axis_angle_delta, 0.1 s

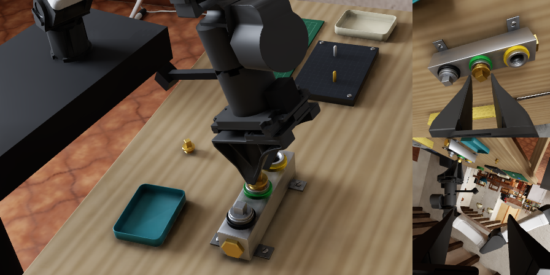R 203 -134 167, 53 81 -25, -85 48 -24, 75. L 516 150 73, 33 0 -94, 3 100 1, 27. Camera 871 -354 606, -51 61 -61, 82 56 -12

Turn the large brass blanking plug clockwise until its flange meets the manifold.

right position: 0.0 0.0 0.0
left position: 0.0 0.1 0.0; rotation: 0.00 -0.01 1.00 16.3; gripper: 2.2
